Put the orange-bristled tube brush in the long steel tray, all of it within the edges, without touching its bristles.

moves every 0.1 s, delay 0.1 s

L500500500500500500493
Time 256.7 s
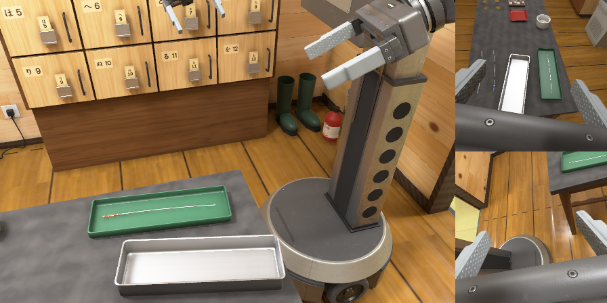C538 R481588496543562434410521462110e471559600 L528562374414551494499510599110e649514385

L498505496502499500500
L495514489505498499485
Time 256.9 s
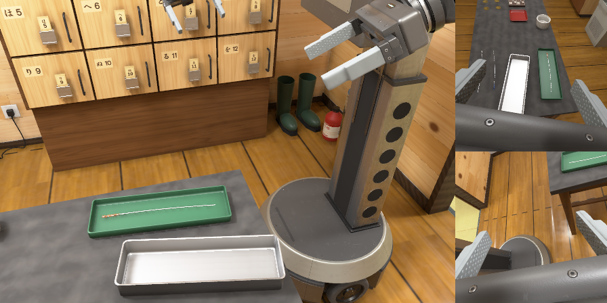C538 R481588496543562434410521462110e471559600 L527563373415552494498509600105e648514384

R500500500 L491525483508497498500
L487535479511497497493
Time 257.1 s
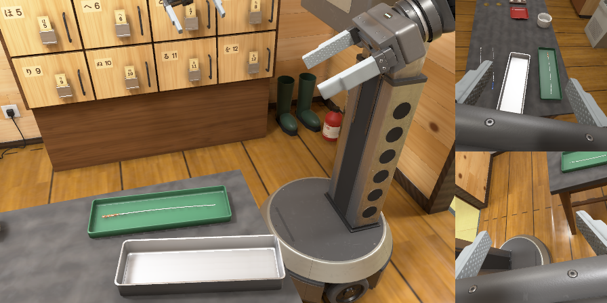C538 R481588496542562434410521462110e471559600 L526568370415553495496503600095e645517381

L484540480513497496500
L483542484513497495493
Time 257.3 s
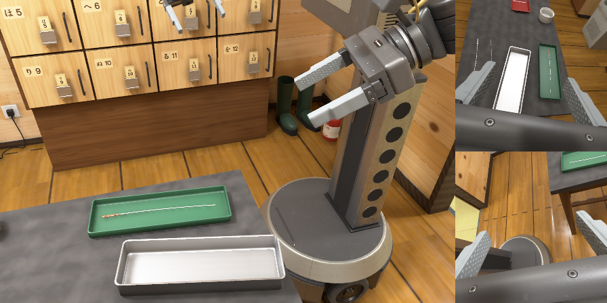C538 R481588496542562434410521462110e471558600 L522576365417556499494493600088e640522376

L481543490511498494500
L480543495511499494492
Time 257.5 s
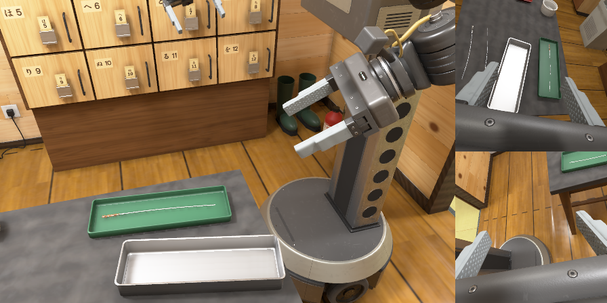C538 R481588496542562434410521462110e471558600 L519584363419559502493486599081e637525373

L479543498510499493500
L479543502510500492493
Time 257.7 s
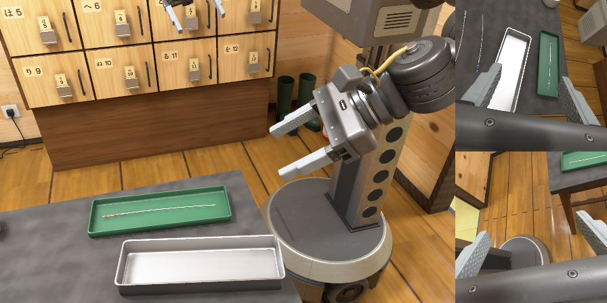C538 R481588496542562434410521462110e471558600 L514593362422562507492478597073e631531369

L478542506509501492500
L477541509508501492493
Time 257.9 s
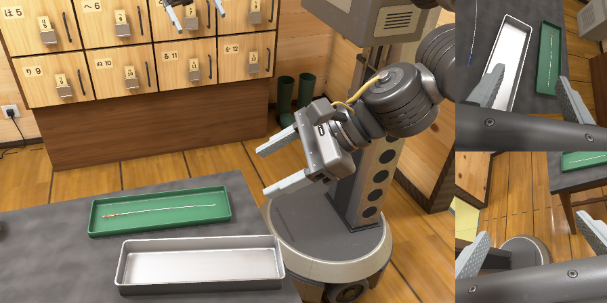C538 R481588496542562434410521462110e471558600 L508605363427567514490470595066e620545364

L477540512508502491500
L477539515507502490492
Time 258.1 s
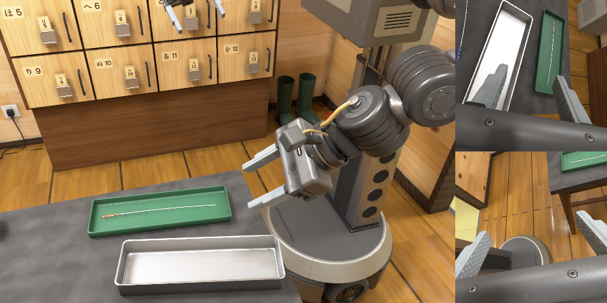C538 R481588496542562434410521462110e471558600 L505612365430569518490466594059e616550363

L475536519506503489500
L474532521505504488493
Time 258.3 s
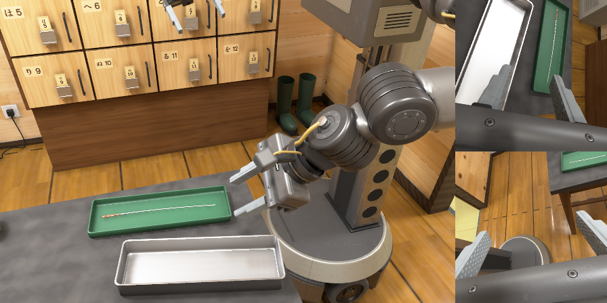C538 R481588496542562434410521462110e471558600 L498623369438575524489461591051e602566362

L473523526505505486500
L471510530504505484493e434511510
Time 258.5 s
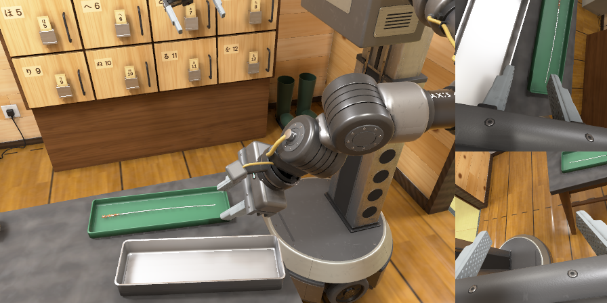C538 R481588496542562434410521462110e471558600 L492629375447579530488458590044e589573364

L470501531501506484500e431492511
L471498531498507483492e430480515
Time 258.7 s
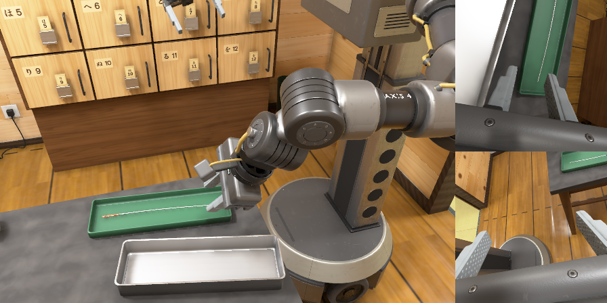C538 R481588496542562434410521462110e471558600 L487629380455583533487458590037e582573365

L473499528496506483500e431475520
L473499524493505484493e434474527
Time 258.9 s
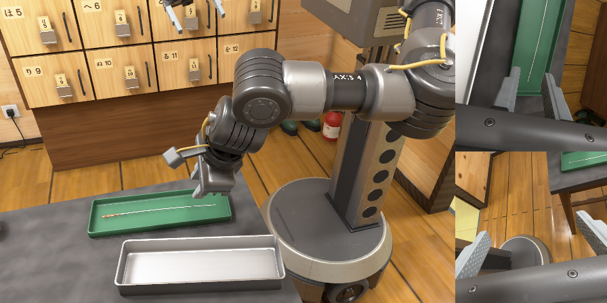C538 R481588496542562434410521462110e471559600 L479629388471590533487462592029e559566371

L473502520491505485500e435472534
L473507517489504486500e438472541
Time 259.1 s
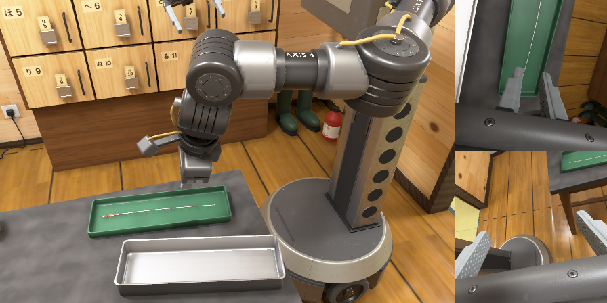C538 R481588496542562434410521462110e471558600 L473630393483594528486469594022e545560378

L473513514486502488500e441478546
L473521511484501490500e446488553
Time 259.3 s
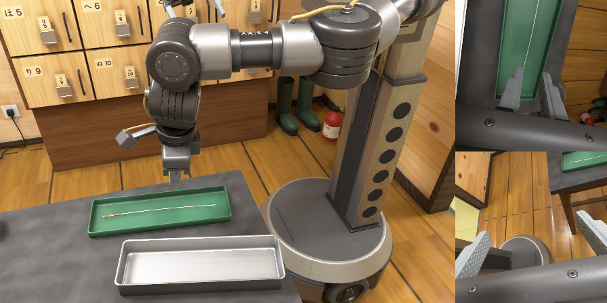C538 R481588496543562434410521462110e471559600 L469631395491597522486477596022e538557383

L476528508486500493500e455498552
L481532505488500496500e468506545
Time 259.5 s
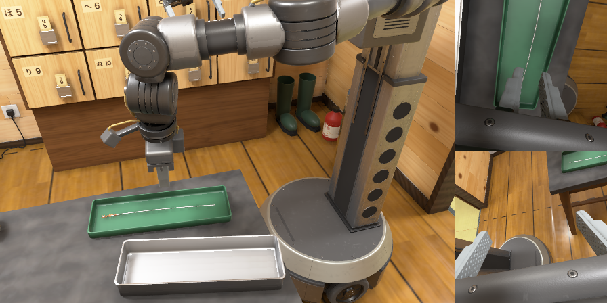C538 R481588496543562434410521462110e471559600 L463636397498599510485489598022e526554394

L488530503492500499500
L494527502496500500500
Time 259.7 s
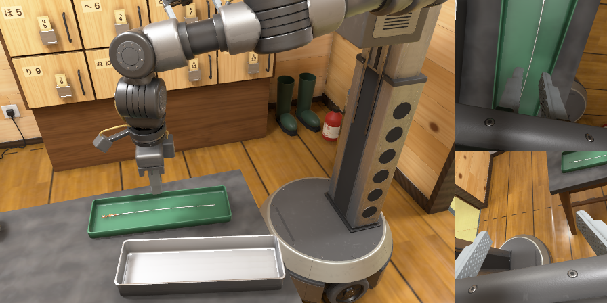C538 R481588496543562434410521462110e471559600 L459644398500600502485498599022e516557408

L499519500
L500508500
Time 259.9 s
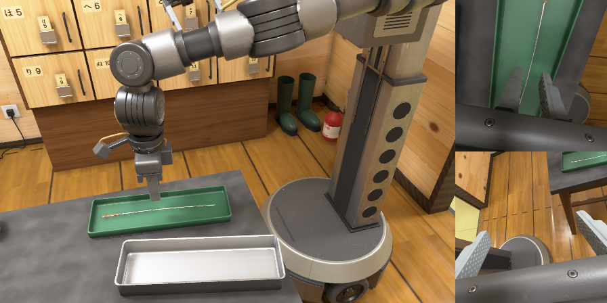C538 R481588496543562434410521462110e471559600 L459648398500600500485500599022e515560410

L500502501
hold
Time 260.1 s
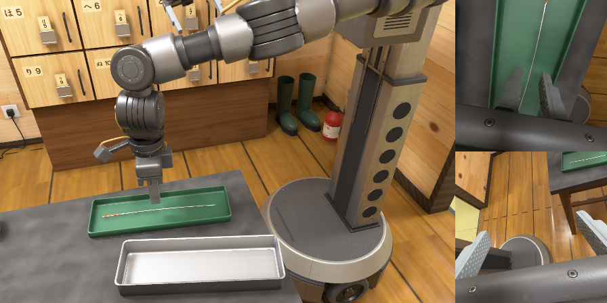C538 R481588496543562434410521462110e471559600 L458649398500600500485500599022e515560410

hold
hold
L500501500
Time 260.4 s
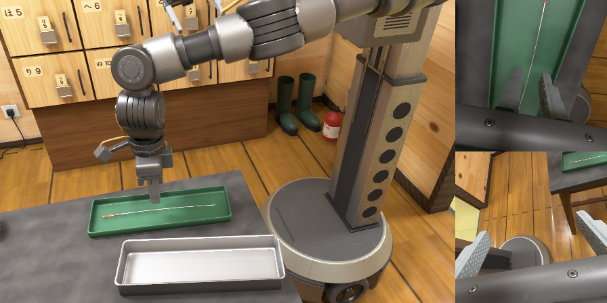C538 R481588496543562434410521462110e471559600 L458649399500600500485500599022e515560410

L500503500
L500504501
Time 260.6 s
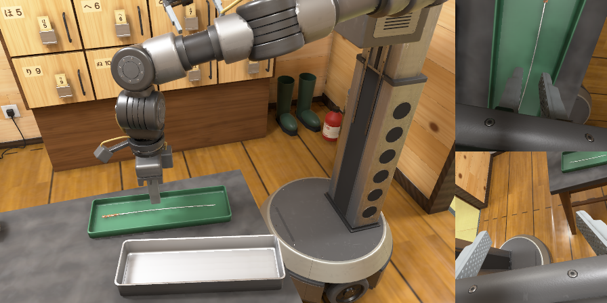C538 R481588496543562434410521462110e471559600 L458649398500600500485500599022e515560410

L500505501
L500505500
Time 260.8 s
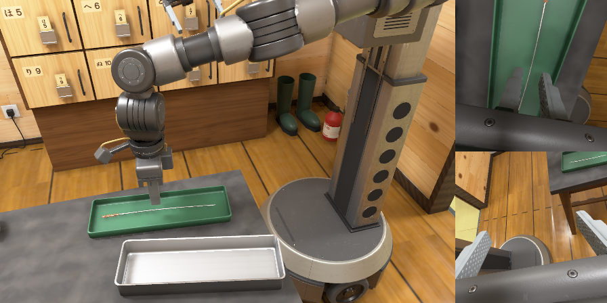C538 R481588496543562434410521462110e471559600 L458650399500600500485500599022e515561411

L500505500
L501506500
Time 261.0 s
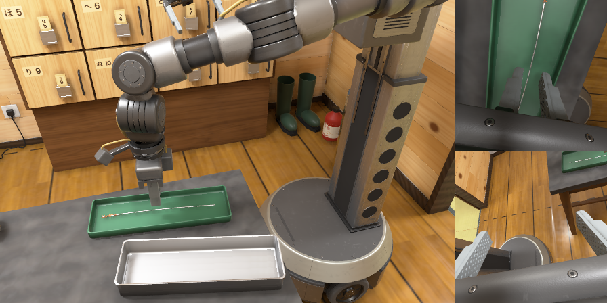C538 R481588496543562434410521462110e471559600 L458651399500600500485500599022e515562411

L501506500
L500505500
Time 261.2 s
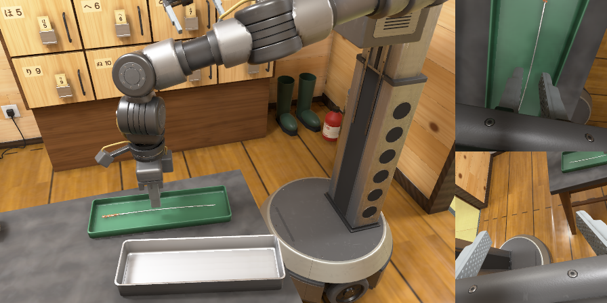C538 R481588496543562434410521462110e471559600 L458653399500600500485500599022e515563412

L500504500
L500505500
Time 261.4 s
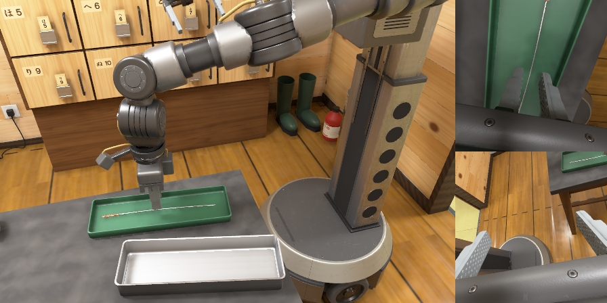C538 R481588496543562434410521462110e471559600 L458653399500600500485500599022e515563412

L500505500
L500505501
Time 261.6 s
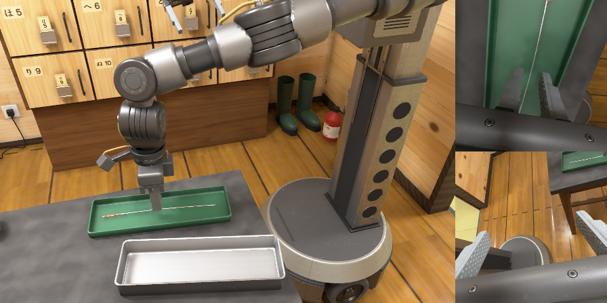C538 R481588496543562434410521462110e471559600 L458654399500600500485500599022e515564412

L500505501
L500505500
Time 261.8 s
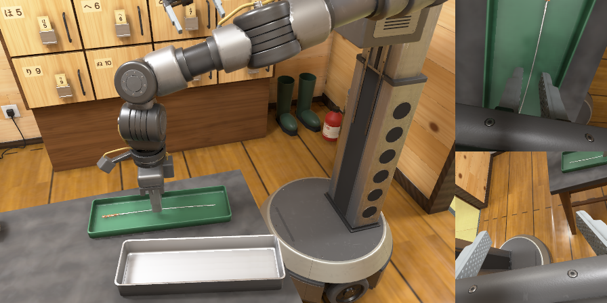C538 R481588496543562434410521462110e471559600 L458656399500600501485499599022e514565413

L500504499
L500504500
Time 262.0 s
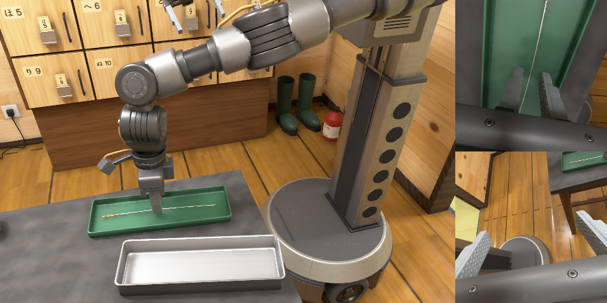C538 R481588496543562434410521462110e471559600 L458657399500600500485500599022e514566414

L500504500
L500504500
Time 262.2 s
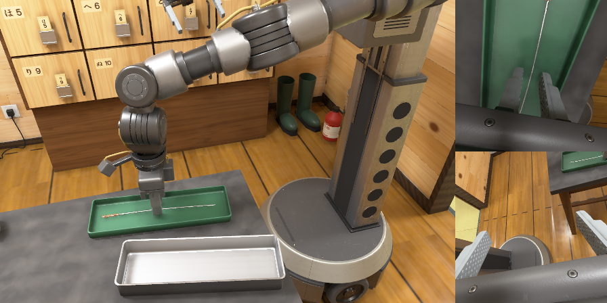C538 R481588496543562434410521462110e471559600 L458658399500600500485500599022e514567414

L500504500
L500505500
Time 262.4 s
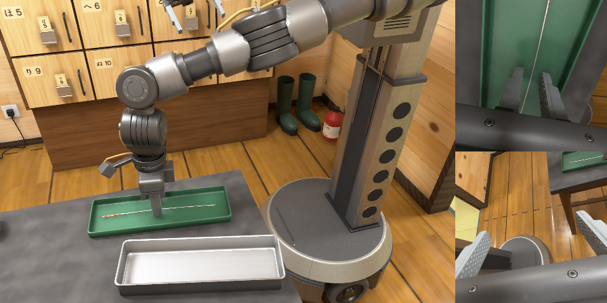C538 R481588496543562434410521462110e471559600 L458659399500600500485500599022e514568415

L500500500
hold
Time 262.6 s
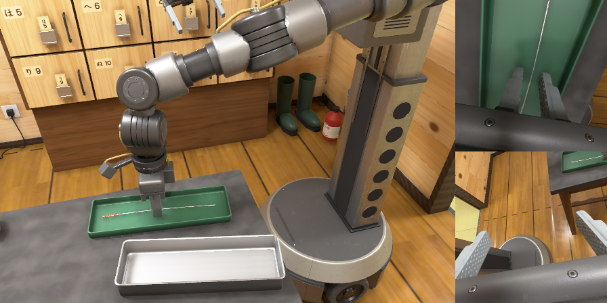C538 R481588496542562434410521462110e471559600 L458659399500600500485500599022e514568416

hold
hold
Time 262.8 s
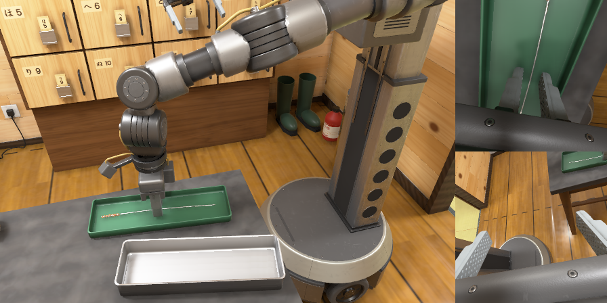C538 R481588496543562434410521462110e471559600 L458659399500600500485500599022e514568415

hold
hold
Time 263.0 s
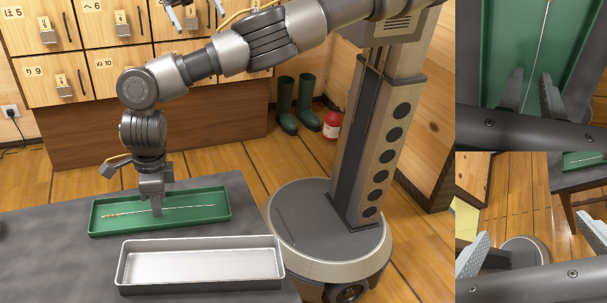C538 R481588496543562434410521462110e471559600 L458659399500600500485500599022e514568415

L500500500500500500478
hold
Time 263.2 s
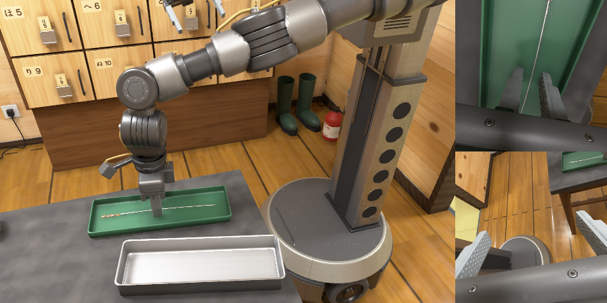C538 R481588496543562434410521462110e471559600 L458659399500600500485500599022e514568415

hold
hold
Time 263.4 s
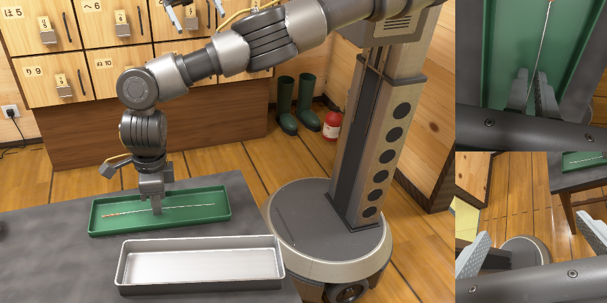C538 R481588496543562434410521462110e471559600 L458659399500600500485500599004e514568416

hold
L500496500
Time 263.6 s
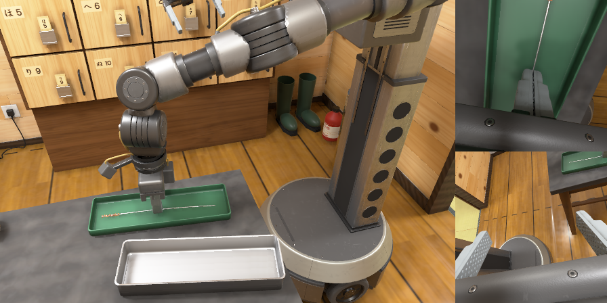C538 R481588496543562434410521462110e471559600 L458659399500600500485500599000e514568416

L500491500
L502481498496500499500
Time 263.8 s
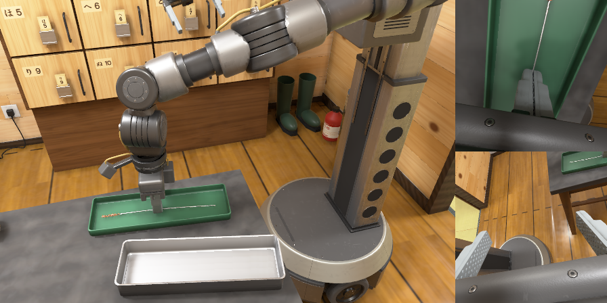C538 R481588496543562434410521462110e471559600 L458658399500600500485500599000e514566414

L504471495491500498500
L506466492487501498500
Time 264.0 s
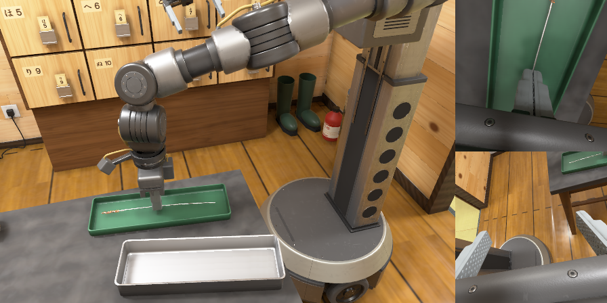C538 R481588496543562434410521462110e471559600 L459653398501600496485504599000e515561411

L507467490485501497500e501469496
L505477492488500498500e498475501
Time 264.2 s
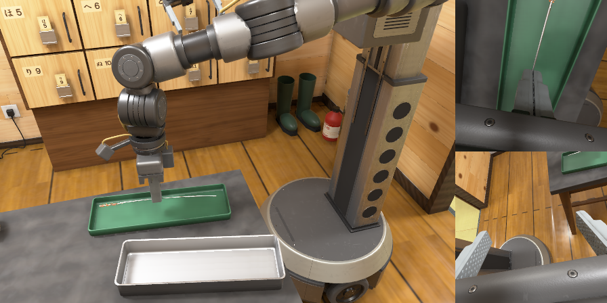C538 R481588496543562434410521462110e471559600 L460646396502599485486515598000e515555410

L503490497
hold
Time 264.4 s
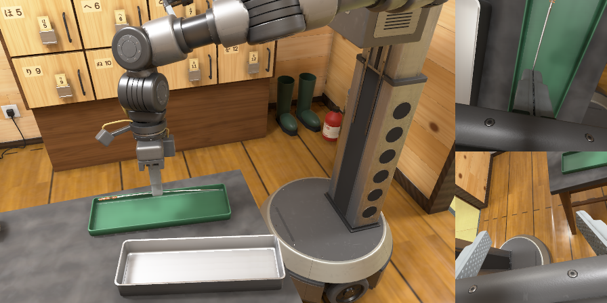C538 R481588496543562434410521462110e471559600 L461641395503597478486522596000e515552410

hold
hold
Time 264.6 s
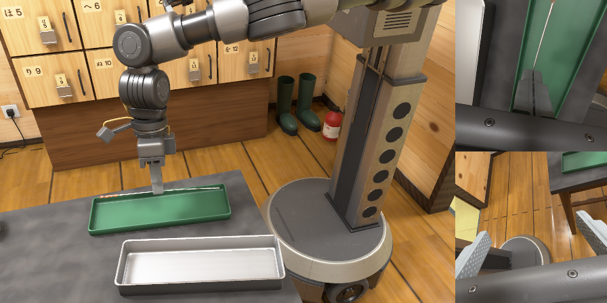C538 R481588496543562434410521462110e471559600 L461641394503597478486522596000e515552409

L500500501
hold
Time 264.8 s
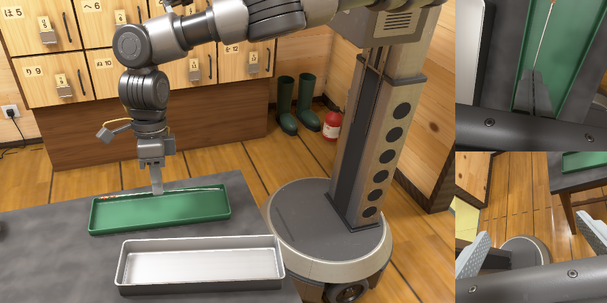C538 R481588496543562434410521462110e471559600 L461641394504597478486522596000e515552410

hold
hold
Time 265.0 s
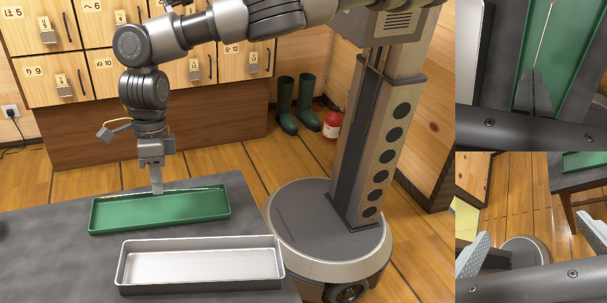C538 R481588496543562434410521462110e471559600 L461641395504597478486522596000e515552410

hold
hold
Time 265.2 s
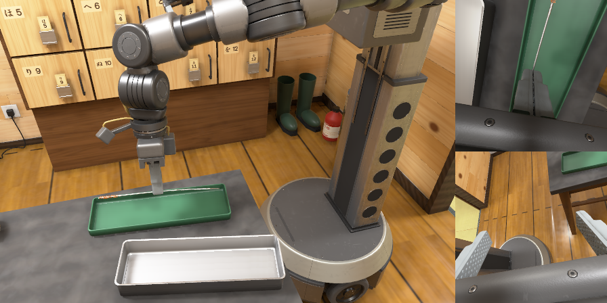C538 R481588496543562434410521462110e471559600 L461641395504597478486522596000e515552410

hold
hold
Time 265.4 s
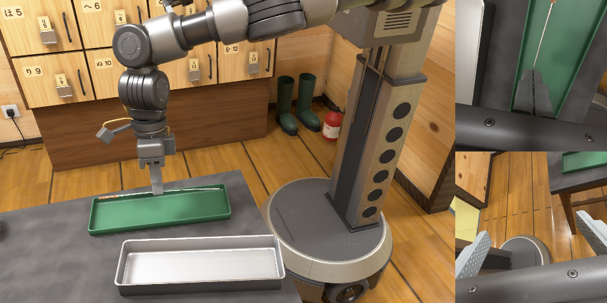C538 R481588496543562434410521462110e471559600 L461641395504597478486522596000e515552410

hold
L505498492499500500500
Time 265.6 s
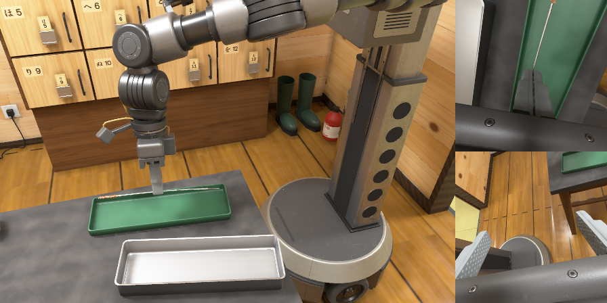C538 R481588496543562434410521462110e471559600 L461641395504597478486522596000e515552410

L511495483498501500500
L517494474498502500500
